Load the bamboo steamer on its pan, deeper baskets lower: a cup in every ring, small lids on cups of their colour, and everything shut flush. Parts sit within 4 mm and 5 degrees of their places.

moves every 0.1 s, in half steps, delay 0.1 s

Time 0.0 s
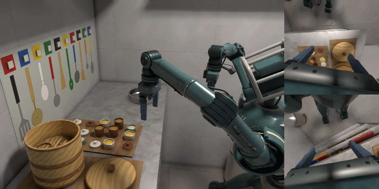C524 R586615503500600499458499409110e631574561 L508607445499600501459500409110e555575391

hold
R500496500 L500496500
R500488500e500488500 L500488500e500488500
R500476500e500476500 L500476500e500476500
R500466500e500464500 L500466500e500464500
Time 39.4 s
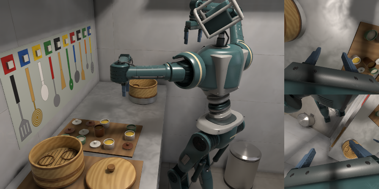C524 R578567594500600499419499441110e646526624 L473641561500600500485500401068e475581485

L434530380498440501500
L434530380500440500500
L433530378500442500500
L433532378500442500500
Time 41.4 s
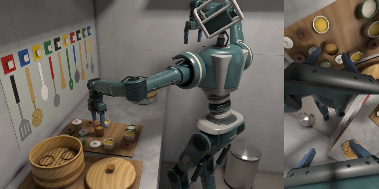C524 R578567594500600499419499441110e646526624 L441656503500600500568500427068e493585451

hold
L500522500
L500544500501500502500
L502552499
L502546499500498500478
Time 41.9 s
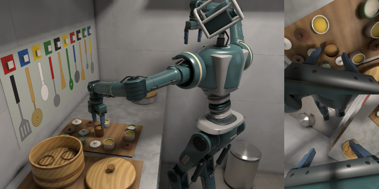C524 R578567594500600499419499441110e646526624 L441660503500600500568500427068e492585451

L502530499
L500512500500500500500
hold
hold
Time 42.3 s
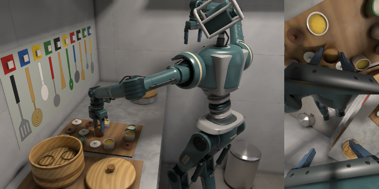C524 R578567594500600499419499441110e646526624 L442667503500600500569500427053e491585453

hold
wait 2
L501480502
L504456509
L517432538
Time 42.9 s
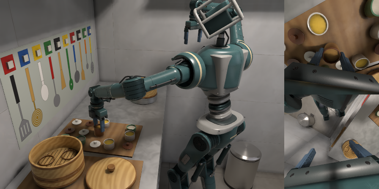C524 R578567594500600499419499441110e646526624 L442664503500600500568500427053e491585453

L534420566
L545422588
L549434599
L554446606
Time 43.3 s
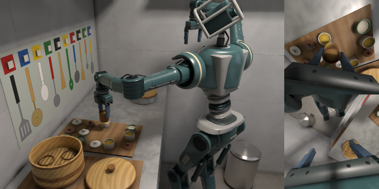C524 R578567594500600499419499441110e646526624 L449649517500600500568500427053e490585454

L557452609
L558458611
Re500500500 L557464613e458484580
L557470615
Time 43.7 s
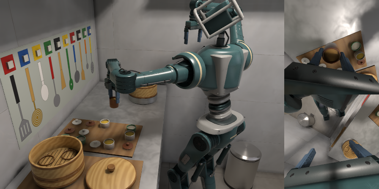C524 R578567594500600499419499441110e646526624 L459640537500600500568500427053e482583466

L559470614
L561476614
L559480614
L560484616e486478615
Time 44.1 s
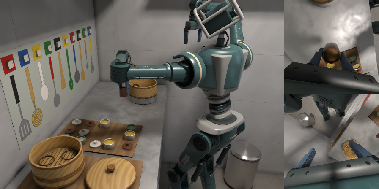C524 R578567594500600499419499441110e646526624 L474634564500600500568500427053e475580486

L560486616
L560488616
L560492616
L560494616
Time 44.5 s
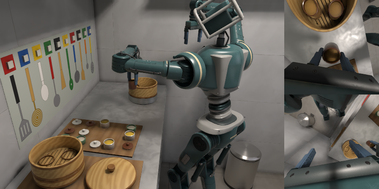C524 R578567594500600499419499441110e646526624 L486631589500600499568499427053e473576511

L560496616
L560500616
L558502617
L557502613
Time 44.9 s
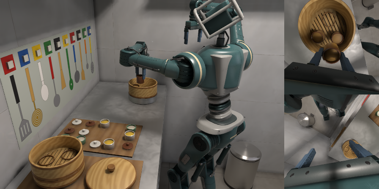C524 R578567594500600499419499441110e646526624 L497631610501600499569499427053e481576537

L553504604
L541504578
L525502553
L508500527
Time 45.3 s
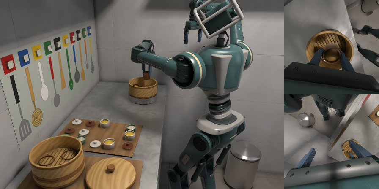C524 R578567594500600499419499441110e646526624 L509632631501600499568499427053e495577557

hold
hold
hold
hold
L500526500
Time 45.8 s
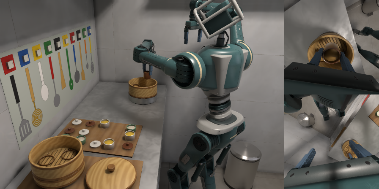C524 R578567594500600499419499441110e646526624 L510632634500600500568500427053e498577560

L500554500
L499580498
L500586500
L499574498
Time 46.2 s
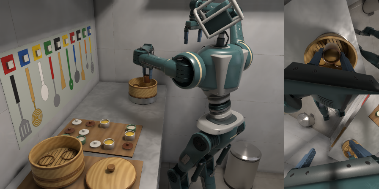C524 R578567594500600499419499441110e646526624 L510641634500600500568500427053e498582560

L500552500
L500534500
L502526499
hold
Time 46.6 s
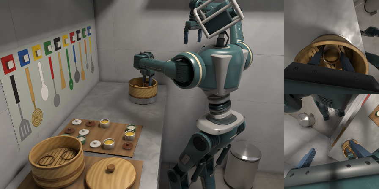C524 R578567594500600499419499441110e646526624 L510654634500600500568500427053e498589561

L500504500
hold
hold
hold
hold
hold
L500500500
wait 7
L500500500500500500510
L500500500500500500509
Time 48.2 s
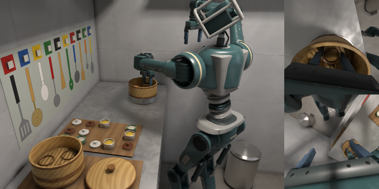C524 R578567594500600499419499441110e646526624 L510655634500600500568500427053e498589561

hold
hold
L500494500
L500476500
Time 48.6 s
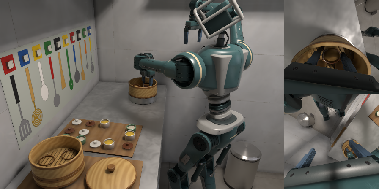C524 R578567594500600499419499441110e646526624 L510655634500600500568500427062e498589561

L498454501501500502468
L497432499
L493424492500500500500
L476438471
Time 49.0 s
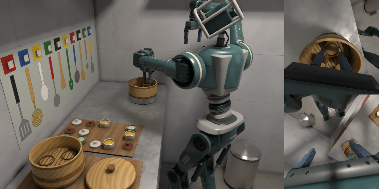C524 R578567594500600499419499441110e646526624 L510645634500600500568500427040e497585560

L453460445
L432480419
L422494404
L417504397
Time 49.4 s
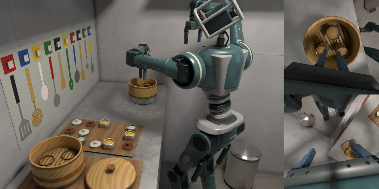C524 R578567594500600499419499441110e646526624 L499637621500600500568500427030e488580550

L415508398
L416512399
L416516400
L418518399
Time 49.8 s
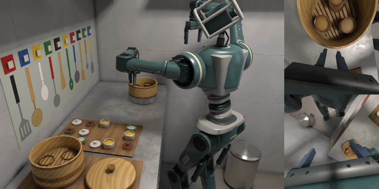C524 R578567594500600499419499441110e646526624 L481639600500600501568501427030e476581527

L417520397
L418522399e492500407
L416522400e497504413
L417522401e502508418
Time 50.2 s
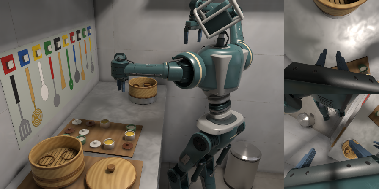C524 R578567594500600499419499441110e646526624 L464643579500600501568500427030e473582506

L418526399e505510425
L418528399
L419528401
L419528401
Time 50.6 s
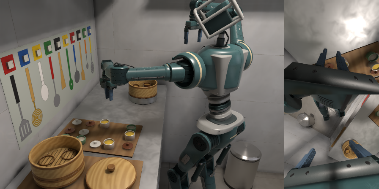C524 R578567594500600499419499441110e646526624 L449648560500600500568500427030e474584490

L419530403
L421532406
L429530416
L447524435
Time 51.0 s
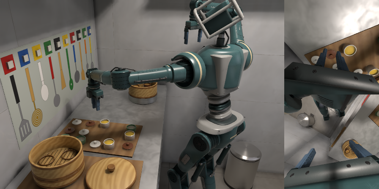C524 R578567594500600499419499441110e646526624 L430655537500600500568500427030e476586480

L466516457
L484508481
hold
hold
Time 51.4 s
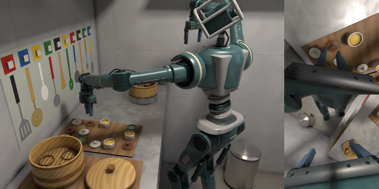C524 R578567594500600499419499441110e646526624 L423658530500600501568501427030e477587479

L500500500
hold
hold
L501528497499500498500
L500554496
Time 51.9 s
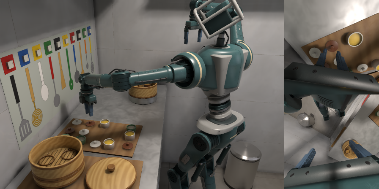C524 R578567594500600499419499441110e646526624 L423658530500600500568501427030e477587479

L500566496
L500556500500500500479
L500534500
L500514500
